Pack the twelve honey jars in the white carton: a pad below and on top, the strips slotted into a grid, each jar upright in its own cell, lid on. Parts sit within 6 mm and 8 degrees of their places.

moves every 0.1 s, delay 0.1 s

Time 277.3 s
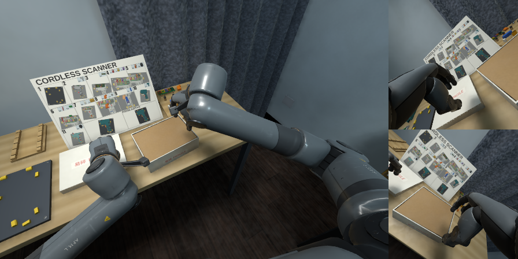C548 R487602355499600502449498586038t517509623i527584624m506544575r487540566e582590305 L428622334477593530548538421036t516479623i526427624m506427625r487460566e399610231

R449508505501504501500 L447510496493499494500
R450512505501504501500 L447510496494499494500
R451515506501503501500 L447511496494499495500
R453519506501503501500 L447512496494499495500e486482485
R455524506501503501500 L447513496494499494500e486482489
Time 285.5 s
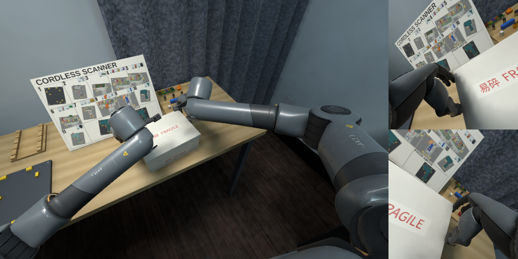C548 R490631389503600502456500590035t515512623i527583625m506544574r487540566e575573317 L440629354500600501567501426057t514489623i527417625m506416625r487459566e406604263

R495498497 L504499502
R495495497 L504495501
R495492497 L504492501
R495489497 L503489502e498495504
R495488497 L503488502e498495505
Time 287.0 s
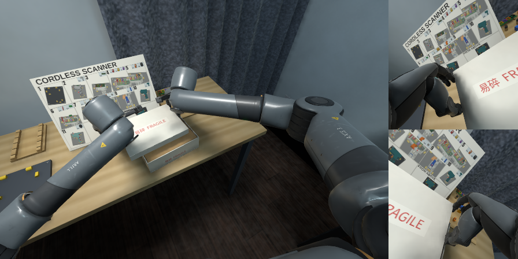C548 R477623389504600502456500590035t515512623i527583625m506544574r487540566e566570321 L428620354500600501567501426057t514490623i527417625m506416625r487459566e400600260

hold
hold
hold
R500500496 L509501501500501498500
R507502496499498499500 L516504501500501497500
R514503497499498498500 L523506501500501497500
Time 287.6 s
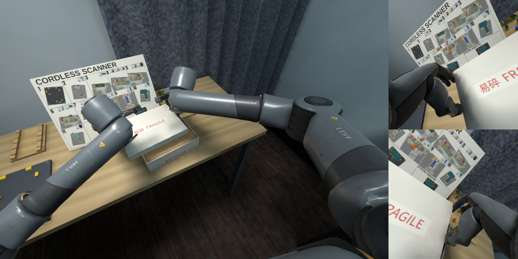C548 R479623389504600502456500590035t515512623i527583625m506544574r487540566e567570321 L429621354501600501567500426057t514490623i527417625m506416625r487459566e401601261

R517504497499499498500 L526507502500501497500
R515506496499499498500 L523508502500501497500
R510507496 L518508501
R504507496 L513508500e503500502
R501506495 L509507500500501499500
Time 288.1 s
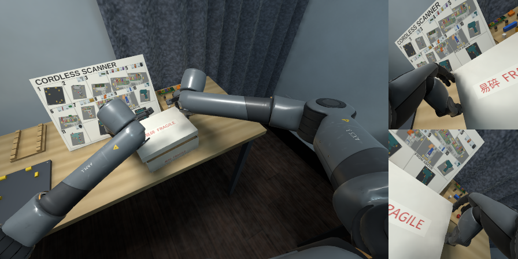C548 R488626389508600500456503590035t515512623i527583625m506544574r487540566e572570319 L439626353505600500567497426057t514490623i527417625m506416625r487459566e405603262

R500504495 L508504500
R500503495 L509501500
R499504496500498502500 L507501501501501501500
R497506496501498504500 L505502501502502503500
R495506496 L503503502
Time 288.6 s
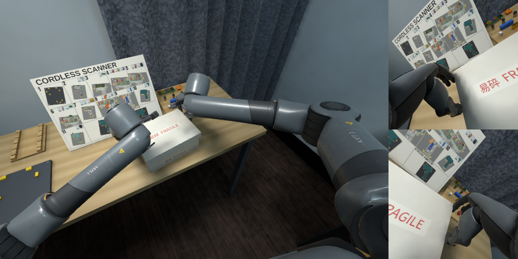C548 R490629389507600501456503590035t515512623i527583625m506544574r487540566e574571318 L441628353504600500568497426057t514490623i527417625m506416625r487459566e405603263

R494506496500498502500 L502503502501501501500
R494504497500498502500
hold
hold
R494501496 L503500502
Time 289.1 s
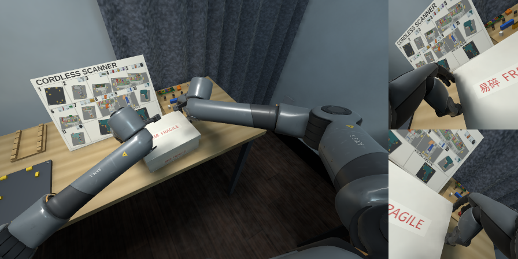C548 R490631389503600502456499590036t515511623i527583625m506544574r487540566e575573317 L441629353501600502567501426057t514490623i527417625m506416625r487459566e405603263

R494499496 L503498502
R494496497 L502494502
R494492497e499493503 L502490502
R494488496 L502488502
R493487496 L502488501
R489489496 L498489501
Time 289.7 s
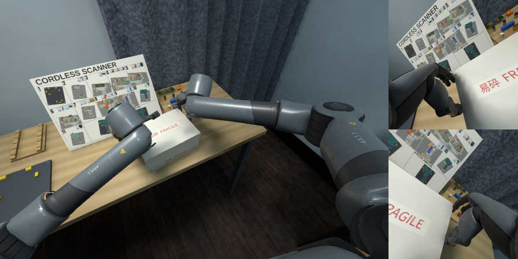C548 R489627389503600502455500590036t515511623i527583625m506544574r487540566e576570318 L440625353501600501567500426057t514490623i527417625m506416625r487459566e405602263

R484491497 L493491502
R479493497 L487494502
R476495496 L484496501
R475495496 L484496501
R476495496 L485495501
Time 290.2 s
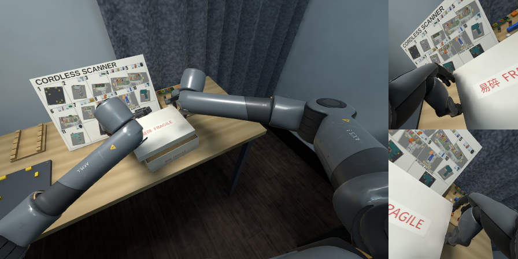C548 R482624389503600502455500590036t515511623i527583625m506544574r487540566e569570320 L433621353501600501567501426057t514490623i527417625m506416625r487459566e401601261

R481497496 L490496501
R487498496 L495498501
L500499502
hold
hold
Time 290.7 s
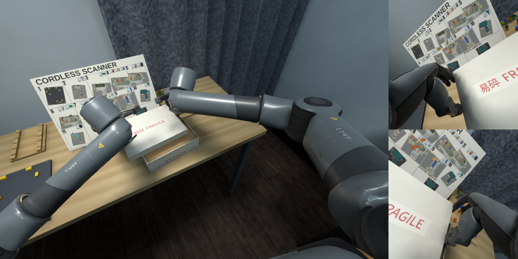C548 R477623389503600502455500589036t515511623i527583625m506544574r487540566e565570321 L428621353501600501567501426057t514490623i527417625m506416625r487459566e400600259

hold
R501500497500499500500 L510501502500501499500
R507501497499499499500 L516503502499501498500
R513502497499498498500 L522505502499501497500e508501507
R517503497499498497500 L525507502500501496500
